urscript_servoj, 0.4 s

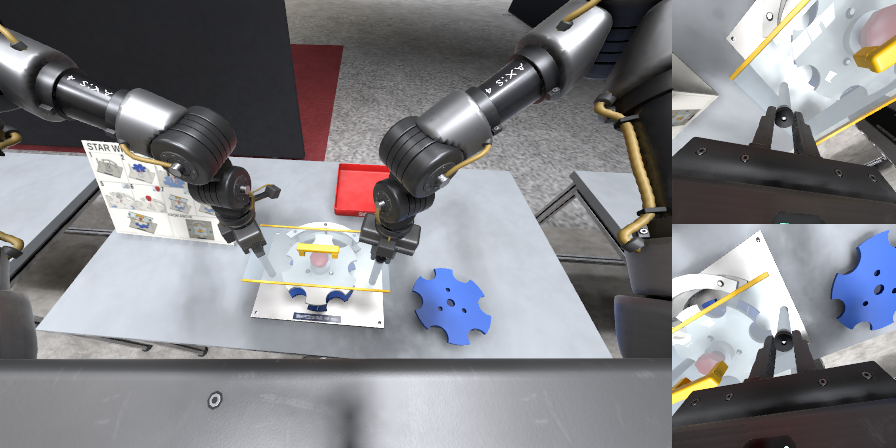R joints 117 8 -123 132 -51 2 45, 370 -108 163, 0 0 -100, -32 -95 0, 24. L joints 113 25 -122 133 -60 2 -45, 394 191 163, 0 0 -100, -85 -53 0, 24. Torso joints 785. Base. Head 0 54. Camera 123 0 639, 58 0 -81, 0 -100 0
servoj([2.0373, 0.1399, -2.1547, 2.3000, -0.8951, 0.0384, 0.7836]) # right
rq_move(199) # right
servoj([1.9787, 0.4345, -2.1286, 2.3192, -1.0521, 0.0288, -0.7906]) # left
rq_move(199) # left
set_torso([0.785])
set_base([0.000, 0.000, 0.0000])
set_head([-0.0011, 0.9481])

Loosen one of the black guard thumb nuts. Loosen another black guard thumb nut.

servoj([2.0380, 0.1406, -2.1542, 2.3000, -0.8954, 0.0397, -0.2228]) # right
rq_move(255) # right
servoj([1.9794, 0.4354, -2.1283, 2.3179, -1.0517, 0.0321, 0.2131]) # left
rq_move(255) # left
set_base([0.000, 0.000, -0.0002])
